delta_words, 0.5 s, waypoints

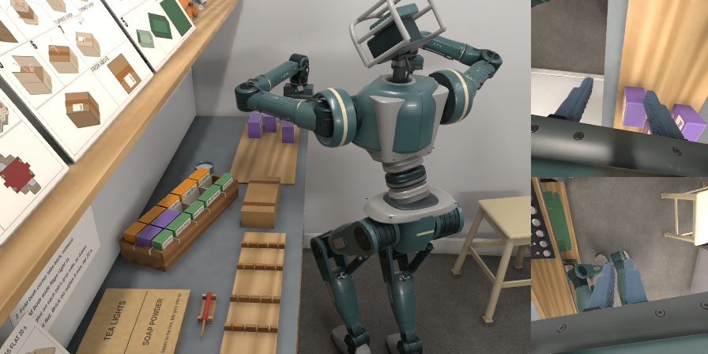R 529 692 1908, 1 100 1, 100 -1 9, 15. L 109 776 1857, 0 100 1, -98 0 21, 67. Base. Camera 943, -1 49 87, 100 3 0

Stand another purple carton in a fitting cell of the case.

R down 1 away 1 tipaway 0 L down 1 away 1 tipaway 0 B606452552
